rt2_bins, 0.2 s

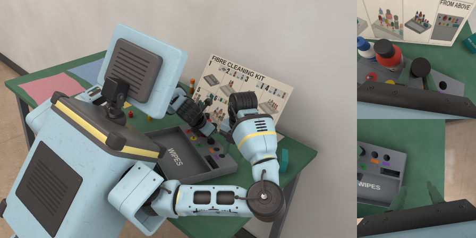R 412 -315 151, 1 0 -100, 8 -100 0, 52. L 531 -130 74, 64 -11 -76, -16 -99 0, 29. Base. Camera -420 -804 920, 61 56 -56, 70 -71 6

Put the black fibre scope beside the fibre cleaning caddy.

0 128 128 128 128 128 128 135 128 128 128 128 128 128 152 128 128 128
